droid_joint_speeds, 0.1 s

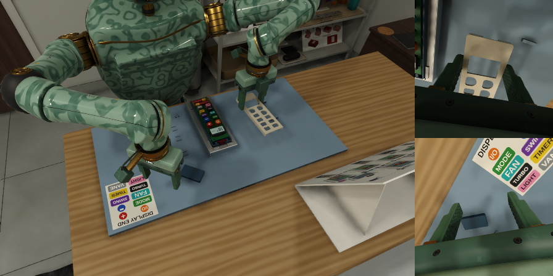R joints 133 24 -102 76 -107 112 -120, 638 -138 893, 0 0 -100, -72 -69 0, 71. L joints 145 49 -108 119 -101 105 -146, 489 206 886, 0 0 -100, -2 100 0, 61. Torso joints 109. Base. Camera 989 -180 1468, -57 27 -78, 42 91 0

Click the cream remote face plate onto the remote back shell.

[-0.05, 0.00, 0.00, -0.01, -0.01, -0.03, 0.00, 0.35, -0.09, -0.35, -0.01, -0.16, 0.01, -0.11, 2.16, 0.53, 0.014, 0.000, 0.000, 0.00]
